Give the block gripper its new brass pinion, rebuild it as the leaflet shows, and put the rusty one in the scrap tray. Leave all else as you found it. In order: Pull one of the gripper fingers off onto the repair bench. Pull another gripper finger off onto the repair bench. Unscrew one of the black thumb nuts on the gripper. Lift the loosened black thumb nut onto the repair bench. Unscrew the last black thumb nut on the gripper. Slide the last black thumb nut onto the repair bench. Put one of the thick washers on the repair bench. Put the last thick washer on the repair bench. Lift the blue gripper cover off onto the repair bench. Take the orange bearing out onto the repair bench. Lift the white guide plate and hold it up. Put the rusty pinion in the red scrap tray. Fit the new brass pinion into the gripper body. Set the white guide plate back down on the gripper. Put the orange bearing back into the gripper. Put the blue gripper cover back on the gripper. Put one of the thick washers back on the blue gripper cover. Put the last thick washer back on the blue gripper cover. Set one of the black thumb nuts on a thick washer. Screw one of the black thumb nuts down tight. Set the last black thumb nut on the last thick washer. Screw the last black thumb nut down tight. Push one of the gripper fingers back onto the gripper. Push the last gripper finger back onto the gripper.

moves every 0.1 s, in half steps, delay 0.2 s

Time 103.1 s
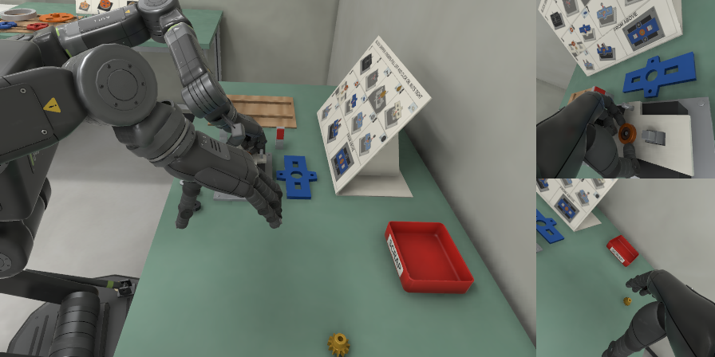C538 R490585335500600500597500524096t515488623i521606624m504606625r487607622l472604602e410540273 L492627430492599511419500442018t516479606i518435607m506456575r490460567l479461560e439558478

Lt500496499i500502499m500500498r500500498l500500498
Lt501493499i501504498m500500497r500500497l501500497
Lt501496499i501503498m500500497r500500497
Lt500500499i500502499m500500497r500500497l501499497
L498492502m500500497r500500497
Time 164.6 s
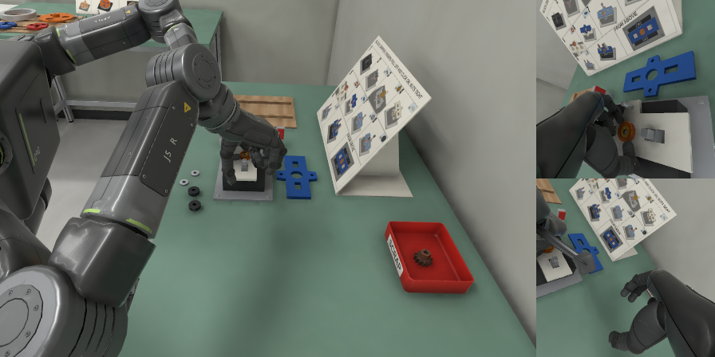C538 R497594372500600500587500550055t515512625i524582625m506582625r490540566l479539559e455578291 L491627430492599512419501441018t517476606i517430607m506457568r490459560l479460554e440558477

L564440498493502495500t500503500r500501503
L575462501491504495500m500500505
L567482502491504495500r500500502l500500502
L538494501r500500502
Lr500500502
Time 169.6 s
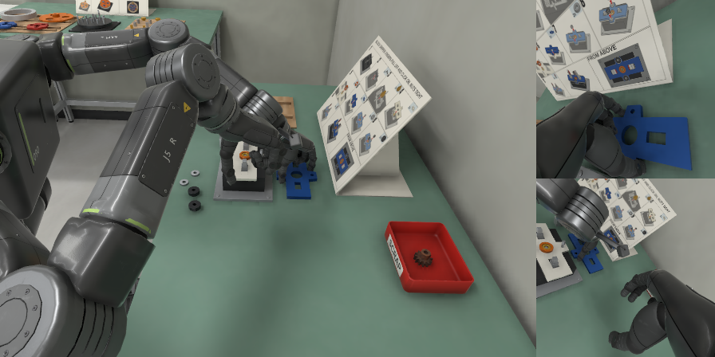C538 R497594372500600500587500550055t515512625i524582625m506582625r490540566l479539559e455578291 L525638428500600500416500445052t515498625i515406626m506457574r490460566l478461559e445572467

Lt500488500i501512500m500500497r500500497l501499497
Lm500500497r500500497
Lm500500497l500500498
Lt501488500i501512500m500500497r500500497l500500498
L496498500
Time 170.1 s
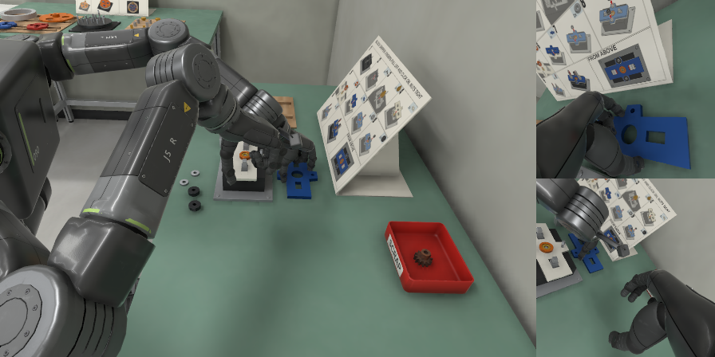C538 R497595372500600500587500550055t515512625i524582625m506582625r490540566l479539559e455578291 L525638429501600500416500445045t515493625i515410626m506456568r490460560l479460555e445572467

L496492500m500500497r500499497l500499498
L498478500
L498458500
L496434502m500499498r499499499l500499499
L494412503
L488402501e491450505
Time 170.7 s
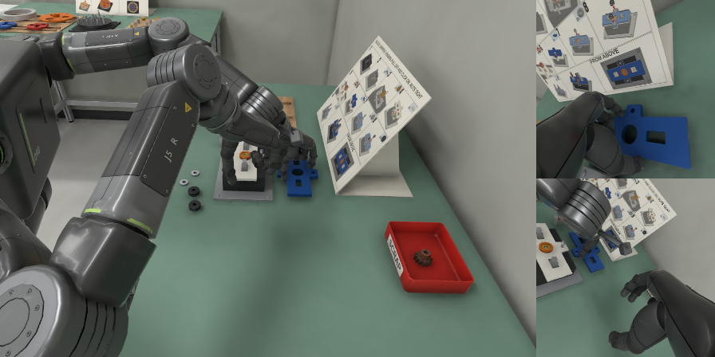C538 R497595372500600500587500550055t515512625i524582625m506582625r490540566l479539559e455578291 L525634428500600500416500445045t516493625i516411626m506456565r490459557l478459552e445570467

L464412502m500499499r500498499e486446518
L436432502e478448537
L412458503e474456550
L398484502
L394496503
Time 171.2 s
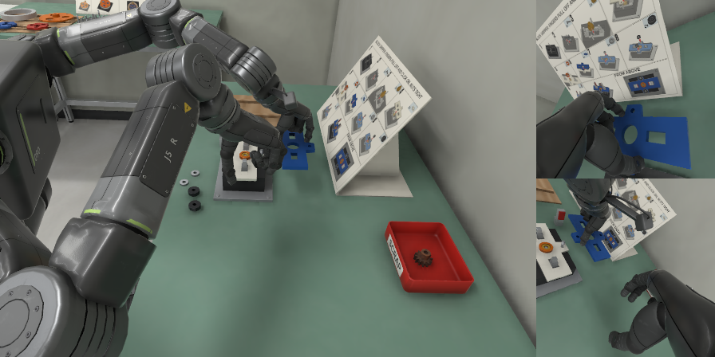C538 R497594372500600501587500550055t515512625i524582625m506582625r490540566l479539559e455578291 L519614428501600500416500445046t516493625i516411626m506455563r490457556l478458551e441558472

L402504502
L422512501
L446518503e492498515
L474512501
L490504501
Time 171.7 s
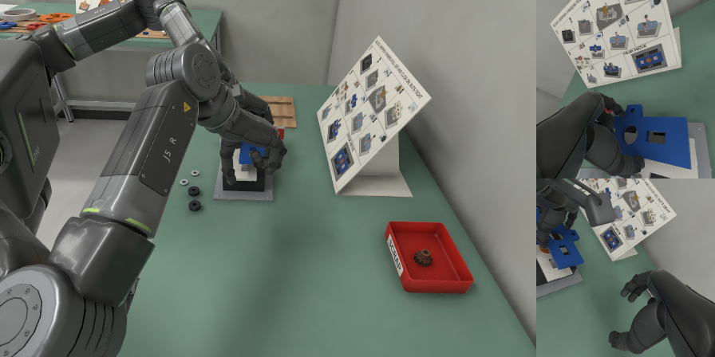C538 R497594372500600500587500550055t515512625i524582625m506582625r490540566l479539559e455578290 L495613429501600500416501445046t516493625i516411626m506455563r490457556l478458551e435553484

hold
hold
L496498500500500502500
L496500498500498504500
L498508496
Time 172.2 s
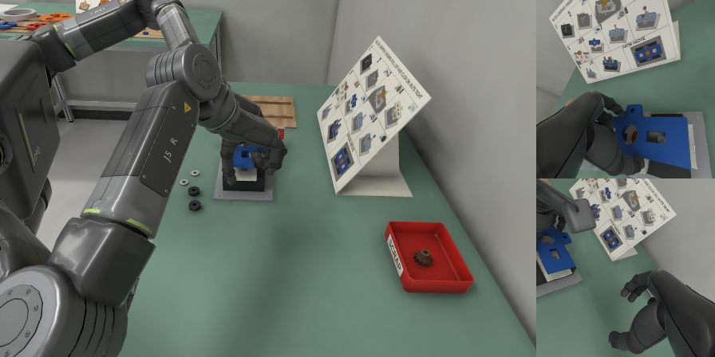C538 R497594372500600500587500550055t515512625i524582625m506582625r490540566l479539559e455578290 L492616429500600500416500445046t516493625i516411626m506455563r490457556l478458551e435553485

L498516498
L498520500
L496522502
L496522502
L496520502t501491500i500509500
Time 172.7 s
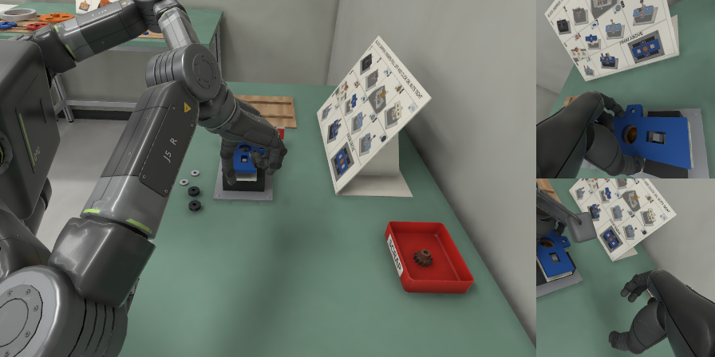C538 R497594372500600500587500550055t515512625i524582625m506582625r490540566l479539559e455578291 L492618428498600500417499445046t516493625i516411626m506455563r490457556l478458551e436555484

L498510500t500497500i500503500
L498502500t500501500i500499500
Lt500501500
Lt500502500i501498500
Li500499500
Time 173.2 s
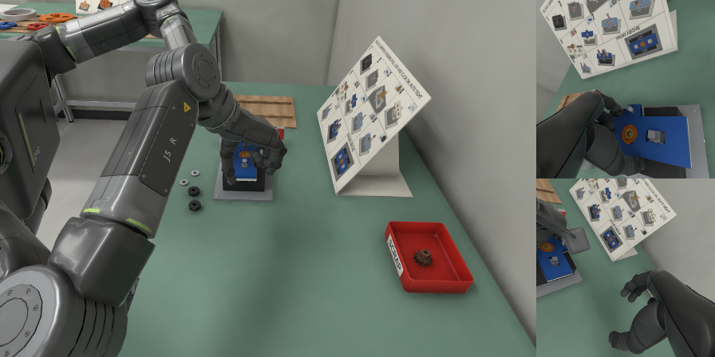C538 R497594372500600500587500550055t515512625i524582625m506582625r490540566l479539559e455578291 L492623428499600500417499445049t516495625i515408626m506455563r490457556l478458551e437557484

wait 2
L498480502
L496464502
L488454499500506498500t500502500m500500501r500501501l500500501e489474507
L475460495500512498500t500503500m500501505r500502504e483470512
L446472488500516500500m500502507r500501503l501502505
L419488484500516500500t500502500i500499500m500502508r500501506l500501503
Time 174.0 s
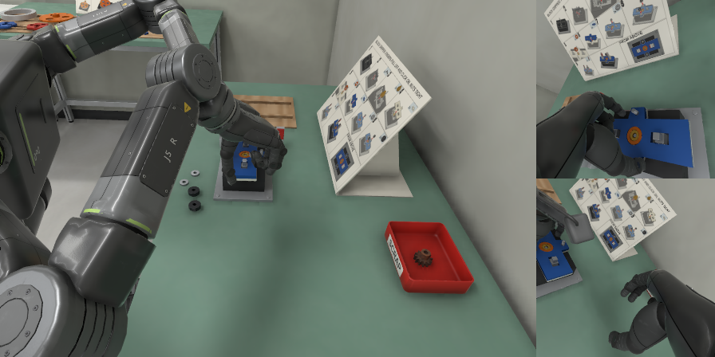C538 R497594372500600500587500550055t515512625i524582625m506582625r490540566l479539559e455578291 L491618428499600500416499446050t516496625i515408626m506455563r490457556l478458551e435554485

L415496482500516500500t499502500m500500506r500501505
L432498486500514500500m500500504r500500504l501502503
L461498493m500500503r500500502l501502503
Lr500500502l501501503
L496498500
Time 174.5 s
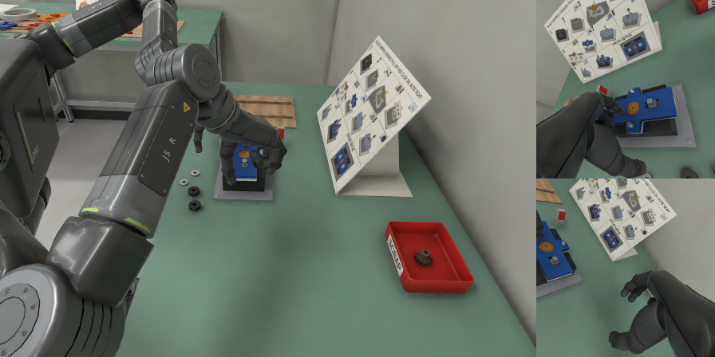C538 R497594372500600500587500550055t515512625i524582625m506582625r490540566l479539559e455578290 L475614424500600500409500458053t515500625i515407626m506456573r490459563l478460556e432550489

Ll500500501
L496498502500502500500r500500501l500500501
hold
L498498502
Li500499500
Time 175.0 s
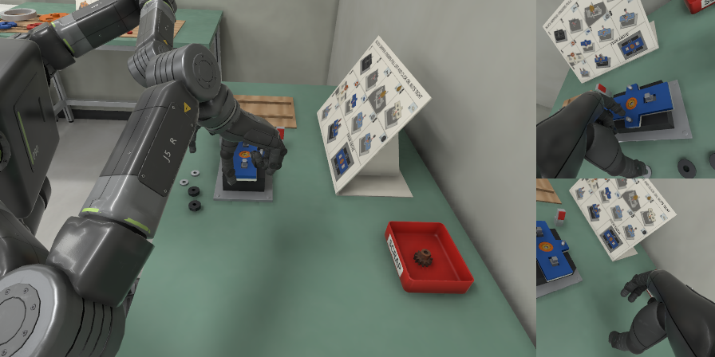C538 R497595372500600500587500550055t515512625i524582625m506582625r490540566l479539559e455578290 L473615424499600500409499459053t515500625i515407626m506457574r490459566l479461559e431550489

Lt501503500i500496500
Lt500507499i500492499
Lt500510498i500490498
Lt500509498i500492498
hold
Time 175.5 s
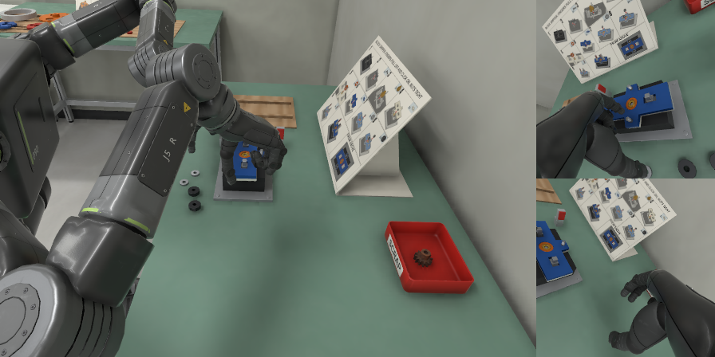C538 R497594372500600500587500550055t515512625i524582625m506582625r490540566l479539559e455578290 L473615424499600500409499459061t515504624i515401625m506457574r490459566l479461559e431550489

Lt500503500
hold
hold
hold
hold
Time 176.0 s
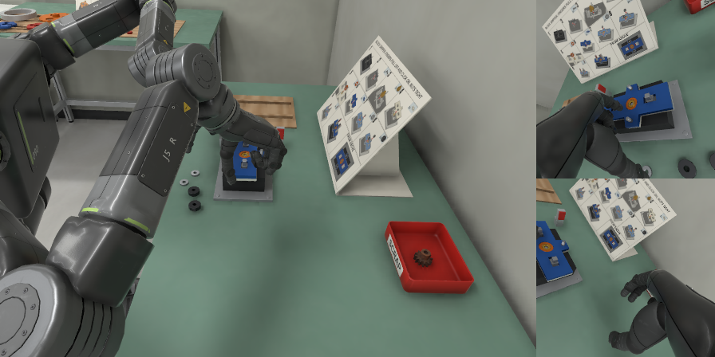C538 R497594372500600500587500550055t515512625i524582625m506582625r490540566l479539559e455578290 L473615424499600500409499459072t515512623i515395624m506457574r490459566l479461559e431550489

hold
L473486495500504500500t500497501i500509502e492482499
L446480488500508500500t500492501i500515502
L421500483500512500500t500489501i500517496
L413534482500512500500t500488501i500512492
L432574486500512500500t500490497i500511484
Re500500500 L461600491500512500500t500490491i501511487e529552486
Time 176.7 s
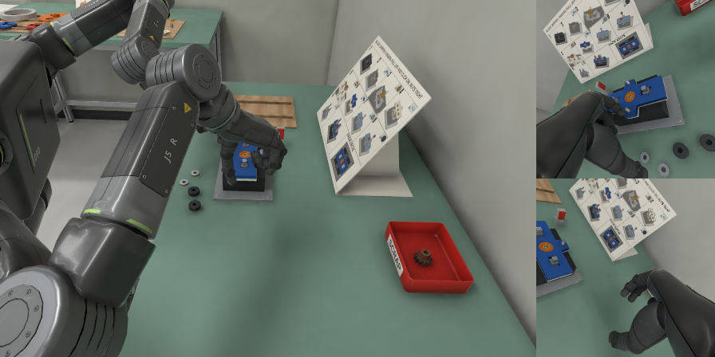C538 R497594372500600500587500550055t515512625i524582625m506582625r490540566l479539559e455579291 L464613422500600500407500464056t515504624i515410625m506457574r490459566l479461559e430547489

L481598496498512502500t500488484i501510491e525556491
L490580499498510500500t501490485i502509497e518546498
L494546501500506500500t501489490i500503499
Lt500496498
L498500502t500498500i500503499m500500499r500500499l500499499
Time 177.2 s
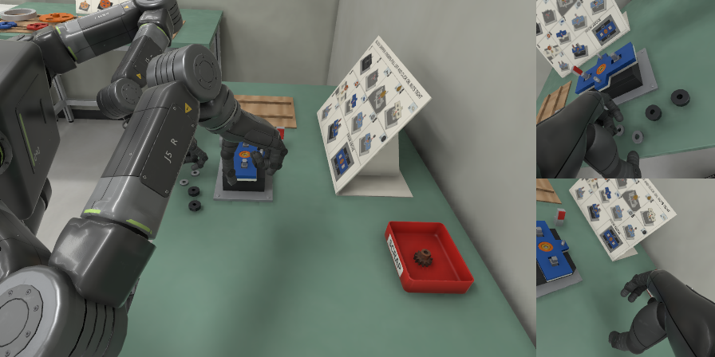C538 R497595372500600500587500550055t515512625i524582625m506582625r490540566l479539559e455578291 L454635419499600500404499473030t516486610i516427608m506457574r490459566l479461559e436559487

Lt500497499i500502500m500499500r500501500l501500500
Lt501496498l500500501
Lt501496499
Lt500499500i500502500
L500506500t500499500i500500501
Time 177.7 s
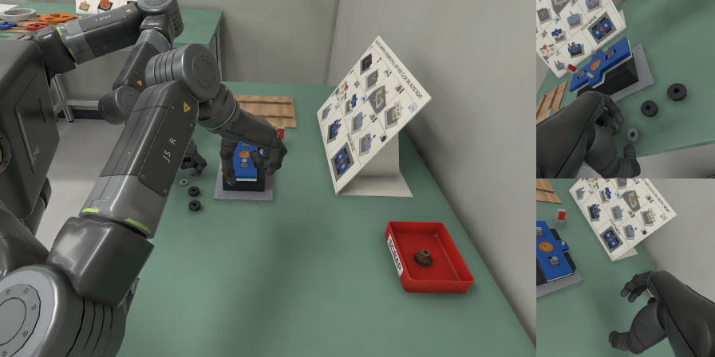C538 R497595372500600500587500550055t515512625i524582625m506582625r490540566l479539559e455578290 L454637419499600500403499474021t516479607i517430607m506456574r490460566l479461559e436560486

L500518502500500498500i500502500l501500499
L500526502t501499500i500499500l501500500
L500526502
L498516500
hold
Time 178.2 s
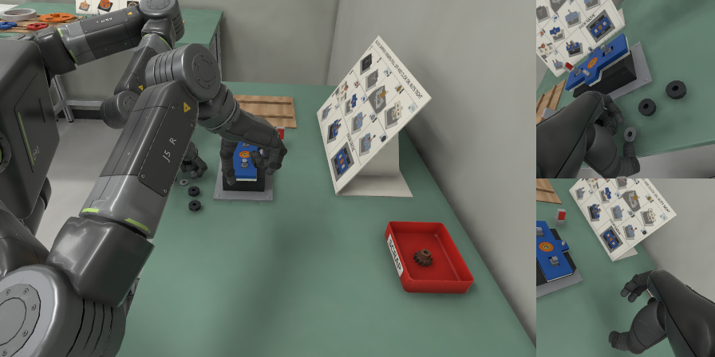C538 R497594372500600500587500550055t515512625i524582625m506582625r490540566l479539559e455578290 L455640419500600500403500474019t517477606i517431608m506456574r490460566l479461559e437562486

hold
Lt500497500i500502500
Lt500495500i500505500
hold
Lt500497500i500504501
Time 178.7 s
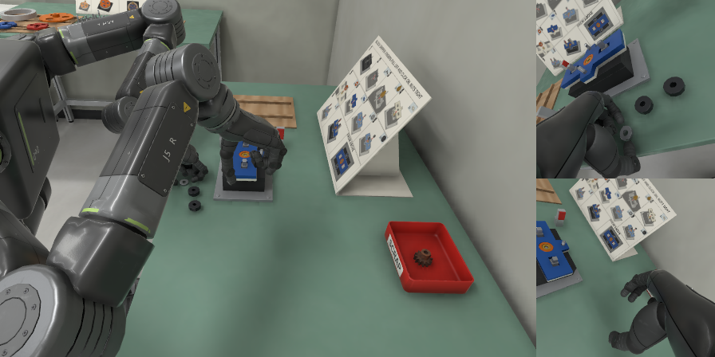C538 R497594372500600500587500550055t515512625i524582625m506582625r490540566l479539559e455578290 L455642419500600500403500474017t517475607i517431607m506456574r490460566l479461560e437564486

Li500504501
Lt500498500i500505500
Lt500498500i501505500
Lt500500499i500501500
Lt500499499i500502499m500501499r500499499l500500499
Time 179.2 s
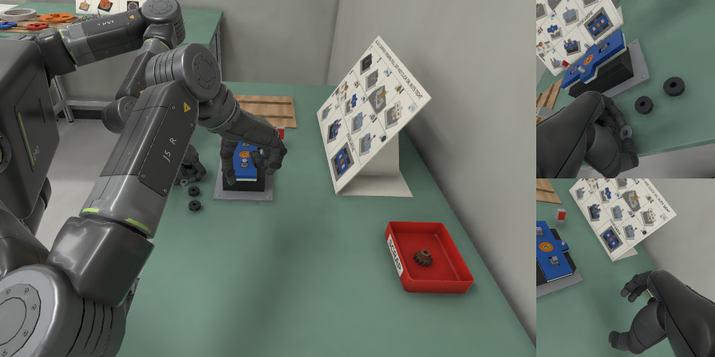C538 R497594372500600500587500550055t515512625i524582625m506582625r490540566l479539559e455578290 L455642419500600500403500474009t517471607i518438608m506456574r490460566l479461560e437564486

Lt501496498i501504498m500500497r500500497l500500497
Ll501500497
Lm500500497r500500497
Lt500496498i501505498m500500497r500500497l501499497
Lm500500497r500500497
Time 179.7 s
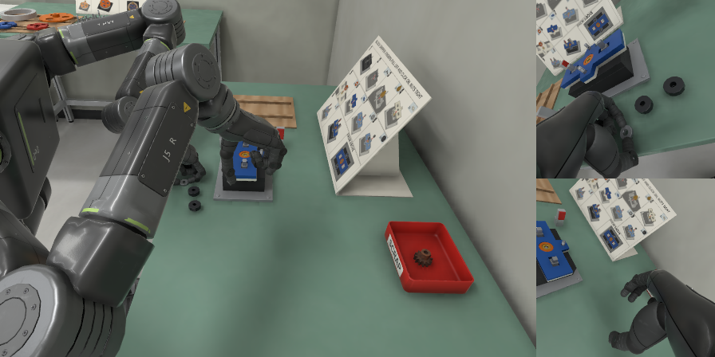C538 R497594372500600500587500550055t515512625i524582625m506582625r490540566l479539559e455578290 L455642419500600500403500474008t518470606i518438608m506456572r490460563l479461557e437564486

Lm500500497r500500497
Lm500500497r500500497l500500498
L498496502
L498488502m500500497r500499497l500500498
L500470502
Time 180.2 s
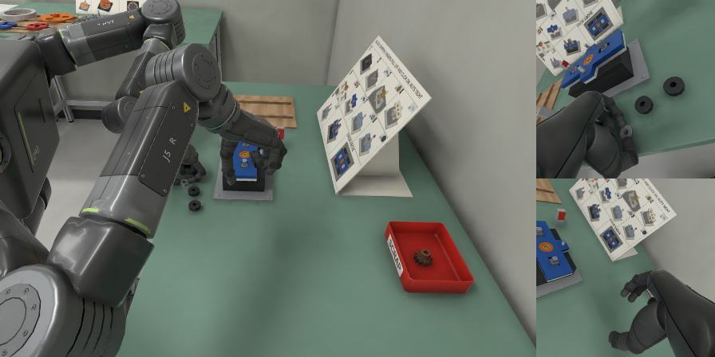C538 R497594372500600500587500550055t515512625i524582625m506582625r490540566l479539559e455578290 L455642419500600500403500474008t518469606i519438608m506456567r490460559l479460554e437564486

L500444502m500500497l500499499
L511422505e478448515
L531404508m500499498r499499499l500499499e466438522
L558408513e467448526
L583426518e475470523
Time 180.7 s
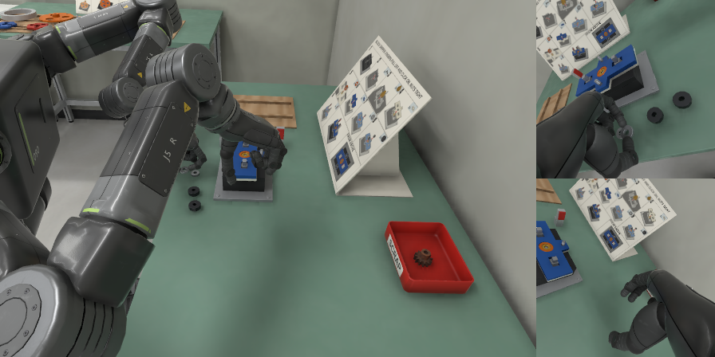C538 R497594372500600500587500550055t515512625i524582625m506582625r490540566l479539559e455578290 L457630420500600500403500474008t518469606i518438608m507456563r490459557l479459552e435558488

L601454522r500498499l500499500e488494518
L610478523e501508506
L614492525e510518497
L616498526e517522488
L606508523e518524484
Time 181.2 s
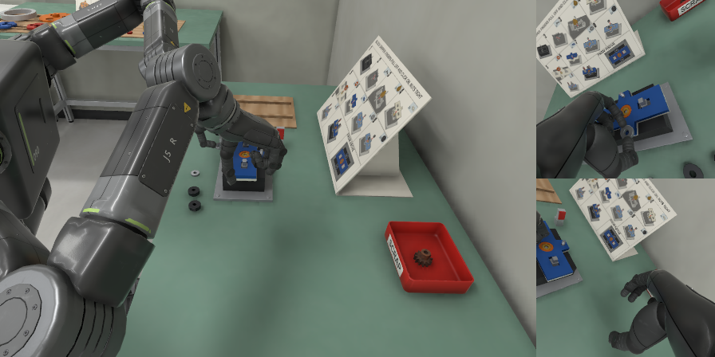C538 R497594372500600500587500550055t515512625i524582625m506582625r490540566l479539559e455578291 L480617425499600500403499474008t518469606i518438608m506455562r490457556l478458551e430551492

L585514518
L554516514
L523512507
hold
hold
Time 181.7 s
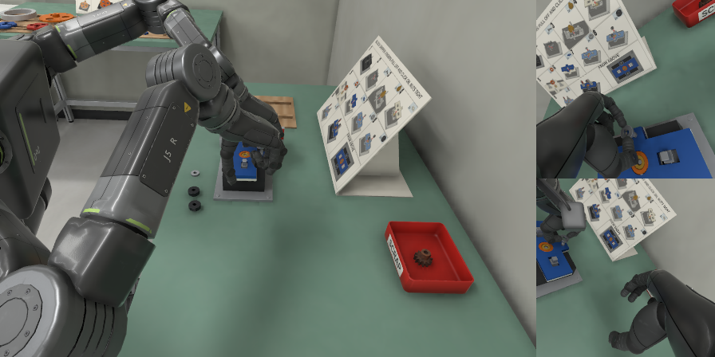C538 R497595372500600500587500550055t515512625i524582625m506582625r490540566l479539559e455578290 L502619429499600500403499474008t518469606i518438608m506455562r490457556l478458551e434556488

L498498500
L498498500498500498500
L496498500494500501500
L494498503492500501500
L496500502
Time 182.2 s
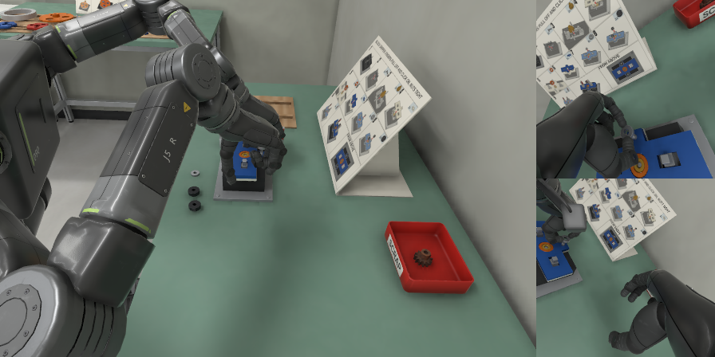C538 R497594372500600500587500550055t515512625i524582625m506582625r490540566l479539559e455578290 L502619429500600499403500474008t518469606i518438608m506455562r490457556l478458551e434557488

L496504500
L498512500
L498518500
L498522502
L496522500t500498499i500505498
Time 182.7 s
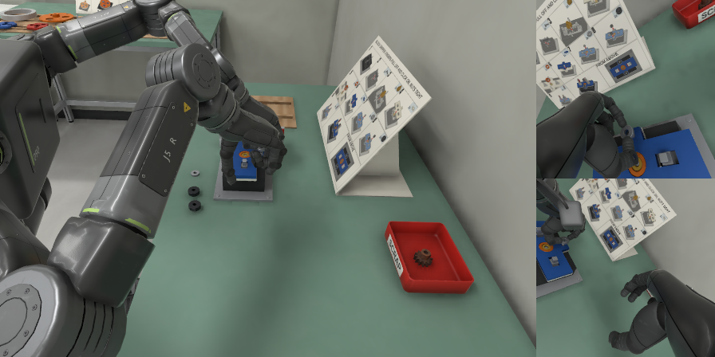C538 R497594372500600500587500550055t515512625i524582625m506582625r490540566l479539559e455578290 L502621429500600496403499474008t518469606i518438608m506455562r490457556l478458551e434559490

L496514500t500499500i500502500
Lt500501500i500499500
Lt500502500
Lt500503500i500498500
Lt500503500i500497500
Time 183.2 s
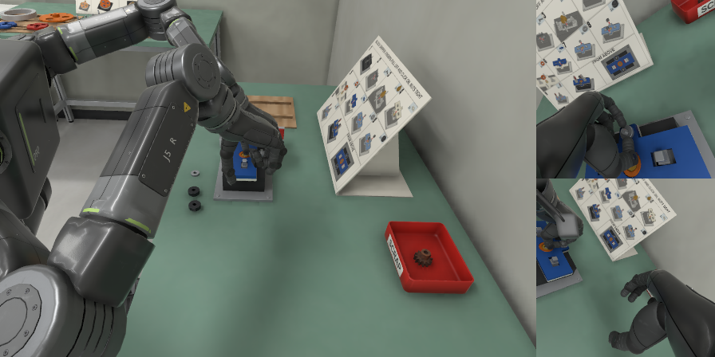C538 R497594372500600500587500550055t515512625i524582625m506582625r490540566l479539559e455578290 L502625429500600496403499474009t518470606i518437608m506455562r490457556l478458551e434561490

Lt499505500i499493500m500501502r500501501l500501501
Lm500501506r500501502l500500503
Lm500501508r500502506l500501504
Li500499499m500501507r500501504l501503504
Li500500499m500500506r500503504l501502505
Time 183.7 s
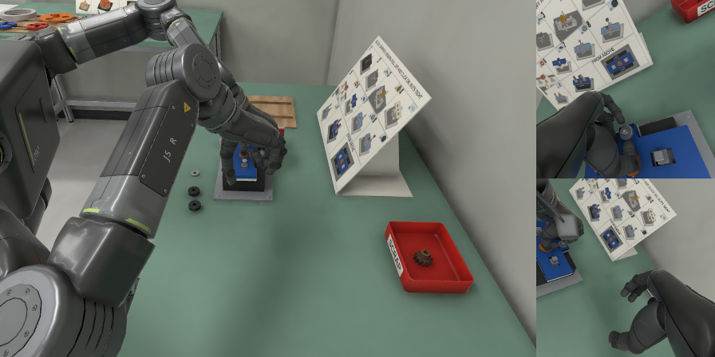C538 R497594372500600500587500550055t515512625i524582625m506582625r490540566l479539559e455578290 L502625429500600496403499474018t517476606i517430608m507456566r490458557l478459553e435561490

Lr500502503
Lr500501503
Ll500500502
Lr500500502
Lr500500502
L496484500r500499501
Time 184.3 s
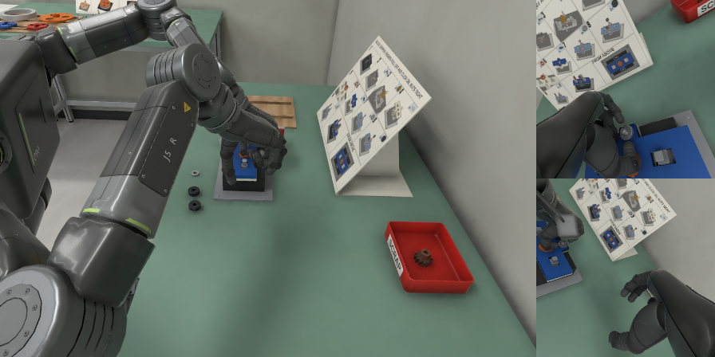C538 R497594372500600500587500550055t515512625i524582625m506582625r490540566l479539559e455578290 L502625429500600496403499474018t517476606i517430607m506456574r490461564l478461559e434561490

L492462501m500500501r500499501
L470448502e485464508
L438452501
L410466503502500500500
L398482502
L393494501e473482527
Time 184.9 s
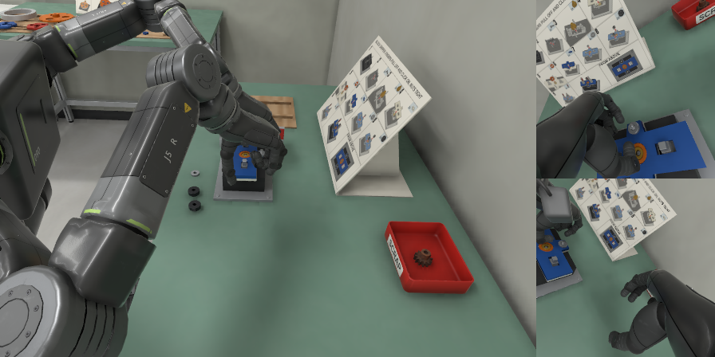C538 R497595372500600500587500550055t515512625i524582625m506582625r490540566l479539559e455579290 L496617429500600496403499474018t517476606i517430607m506456575r490460566l478461560e431555492

L391500501502500502500e476482521
L397510500e482488518
L405528499e493502509
L426556501502500500500e508518499
L458582501e523538493
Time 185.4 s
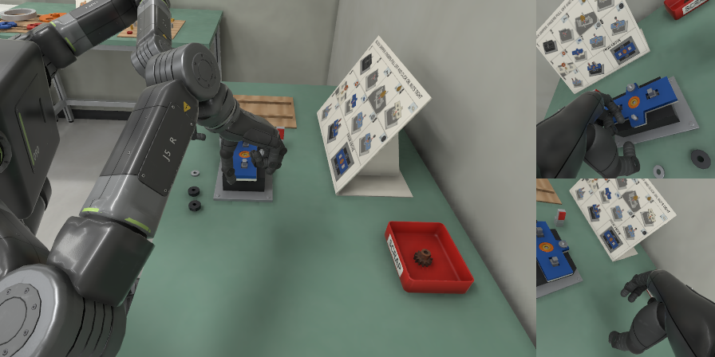C538 R497594372500600501587500550055t515512625i524582625m506582625r490540566l479539559e455578290 L470616429501600498403500474018t517476606i517430607m506456575r490460566l478461560e425551499

L482588500
L494576501500500502500
L498550500
L498524500502500500500
hold
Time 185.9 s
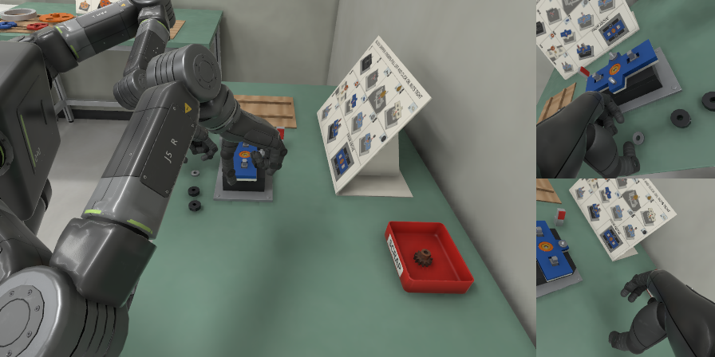C538 R497595372500600500587500550055t515512625i524582625m506582625r490540566l479539559e455579291 L460634429500600499403500474018t517476606i517430607m506456575r490460566l478461560e429560498

hold
hold
R498498502 L496508502
L496516502
L496524502
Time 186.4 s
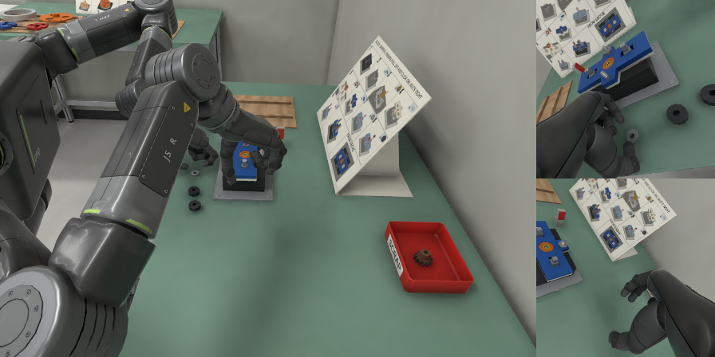C538 R497594372500600500587500550055t515512625i524582625m506582625r490540566l479539559e455579291 L460637429500600500403500474018t517476606i517430607m506456575r490460566l478461560e430562497

L498524500
L498516500
hold
hold
Lt501495500i500504501
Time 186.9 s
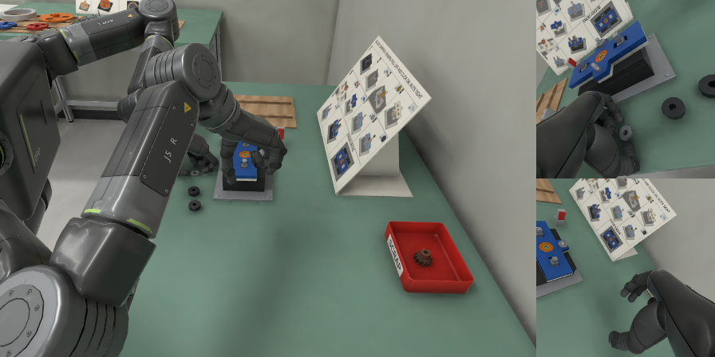C538 R497594372500600500587500550055t515512625i524582625m506582625r490540566l479539559e455579291 L460642429500600500403500474018t517476606i517430607m506456575r490460566l478461560e432566497

hold
Li500504501
Lt500498500i500505500
hold
Lt500499500i501505500
Lt500498500i500502500
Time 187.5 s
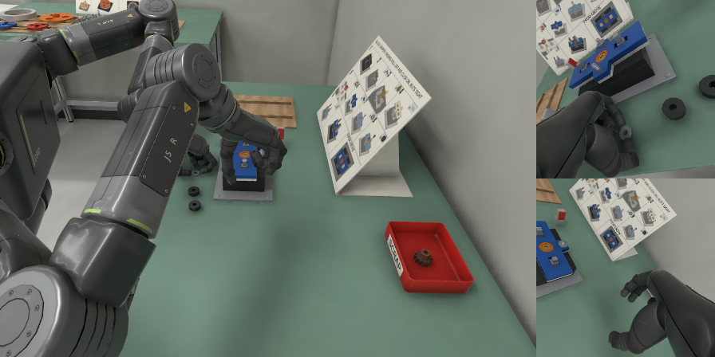C538 R497594372500600500587500550055t515512625i524582625m506582625r490540566l479539559e455579291 L460642429500600500403500474010t518471606i518436607m507456575r490460566l478461560e432566497

Lt500501500i500501500m500500499
Lt500498499i500502499m500500497r500500498l501500498
Lt500497498i501503498r500500497
Lt500495498i501505498m500500497l501500497
Li501505499m500500497r500500497l501500497
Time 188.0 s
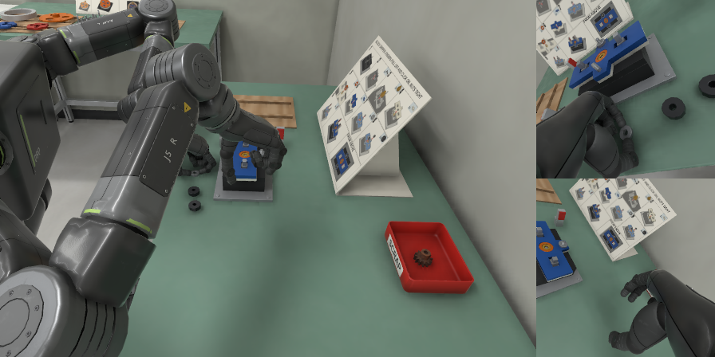C538 R497594372500600500587500550055t515512625i524582625m506582625r490540566l479539559e455579291 L460642429500600500403500474009t518470606i518438607m507456573r490460565l479461559e432566497

Lt500497499m500500497r500500497
Lm500500497r500500497l500500498
Lm500500497r500500497l500500498
hold
L498492502m500500497r500499497l500499498e498490496
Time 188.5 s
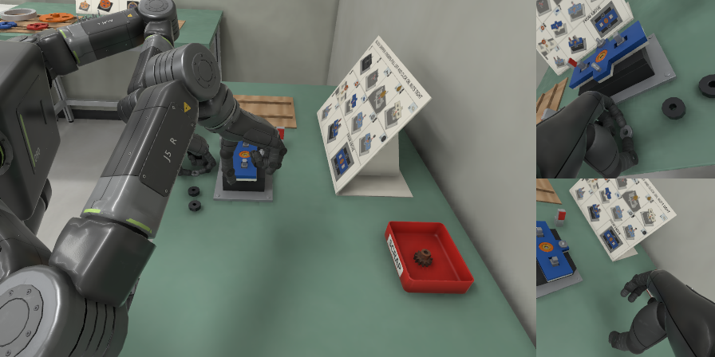C538 R497594372500600500587500550055t515512625i524582625m506582625r490540566l479539559e455579291 L460642429500600500403500474008t518470606i518438608m507456568r490460560l479461555e432566497

L498482502
L498464500m500500497l500499498
L498450500
L506426501m500499498r499499499l500499499
Re500498500 L514412502e475444509
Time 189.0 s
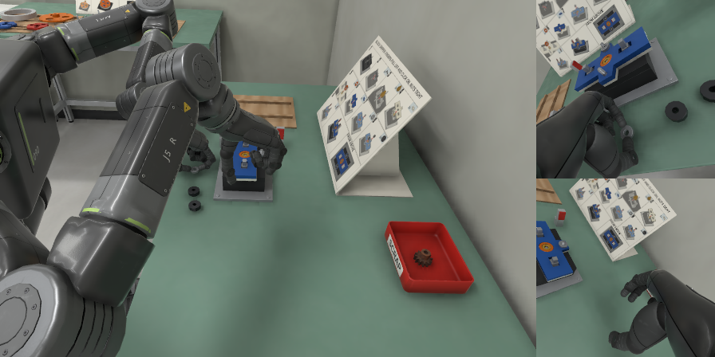C538 R497595372500600500587500550055t515512625i524582625m506582625r490540566l479539559e455578291 L460638429500600500403500474008t518469607i518438608m507456564r491459557l479460552e431563497

L531410502e476446503
L549422502r500498499l500499499e482458500
L571450502
L585480502
L575506501
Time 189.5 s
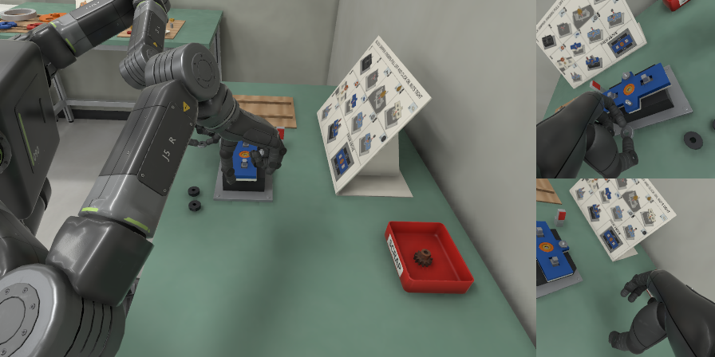C538 R497594372500600500587500550055t515512625i524582625m506582625r490540566l479539559e455578290 L468618429500600500403500474008t518469607i518438608m507455563r490458556l478458551e426551498

L551516502500500500500
L524512501
L506504501
hold
hold
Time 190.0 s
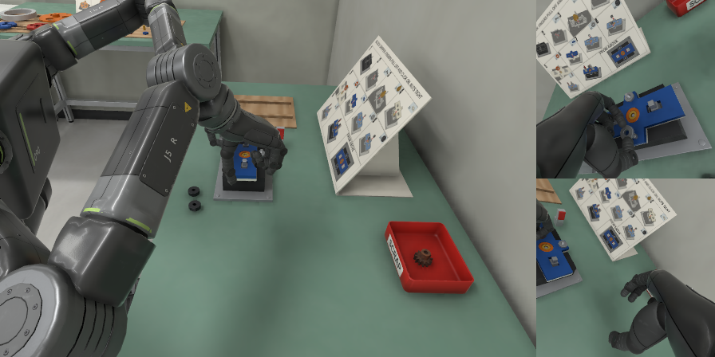C538 R497594372500600500587500550055t515512625i524582625m506582625r490540566l479539559e455578290 L482619429499600500403499474008t518469607i518438608m507455563r490457556l478458551e429554495

hold
L496498502494500501500
L496498502488500501500
L496500502490500501500
L496504502
L498510500
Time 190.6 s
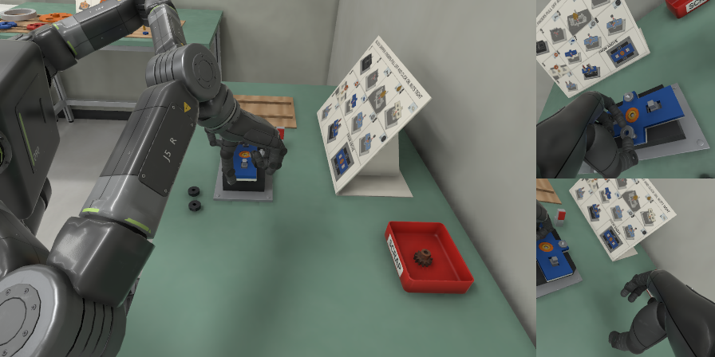C538 R497594372500600500587500550055t515512625i524582625m506582625r490540566l479539559e455578290 L482620429499600496403498475008t518469607i518438608m507455563r490457556l478458551e428555497

L498518498e504502498
L498522500
L498522500i500504498
Lt500499499i500501499
Lt500501500i500499500
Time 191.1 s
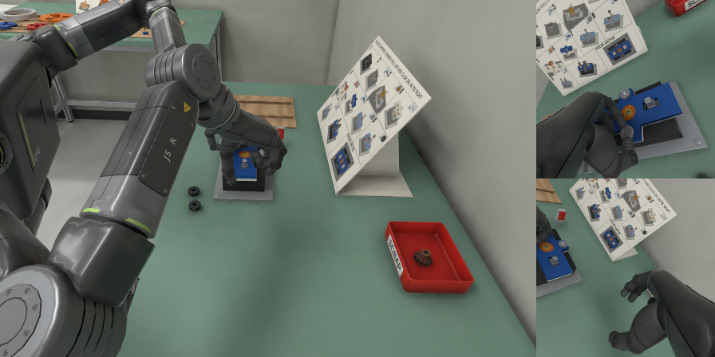C538 R497595372500600500587500550055t515512625i524582625m506582625r490540566l479539559e455578290 L482623429499600495403497475008t518469607i518438608m507455563r490457556l478458551e428556497

L498498502t500502500i500499500
Lt500503500i500498500
Lt500503500i500497500
Lt499506500i499494500m500500502r500501501l500501501
Lt499504500m500501506r500501502
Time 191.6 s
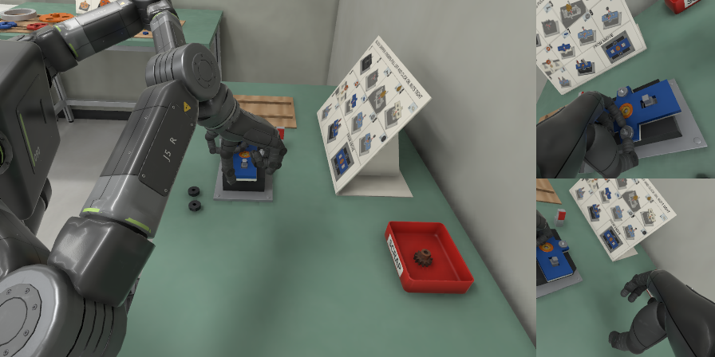C538 R497594372500600500587500550055t515512625i524582625m506582625r490540566l479539559e455578290 L482625429499600495403497475011t518471606i518436608m507455563r490457556l478458551e429558497

Lm500502507r500502506l501502505
Lm500501507r500501504l501501503
Lm500500506r500503504l501501506
Lr500502503l500501504
Lr500501503l500501504
